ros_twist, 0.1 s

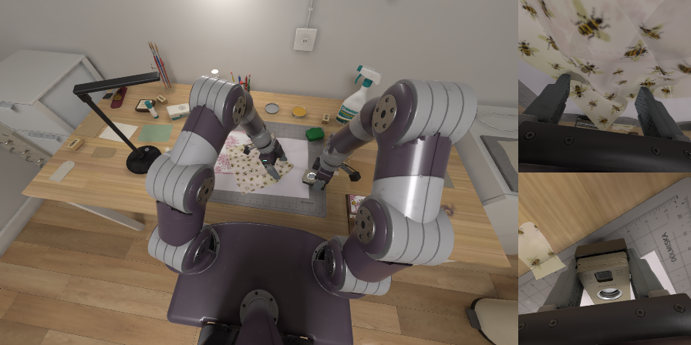R 366 -184 41, 0 -2 -100, -93 37 0, 56. L 419 -28 21, -11 -47 -87, 97 -23 0, 85. Base. Camera 6 8 684, 49 6 -87, 13 -99 0

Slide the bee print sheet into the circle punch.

right_twist: {linear: {x: 0.000, y: 0.000, z: 0.000}, angular: {x: 0.00, y: 0.00, z: 0.00}}
right_gripper: {position: 0.046}
left_twist: {linear: {x: 0.012, y: 0.006, z: 0.004}, angular: {x: -0.37, y: 0.10, z: -0.01}}
left_gripper: {position: 0.084}
cmd_vel: {linear: {x: 0.000, y: 0.000}, angular: {z: 0.00}}
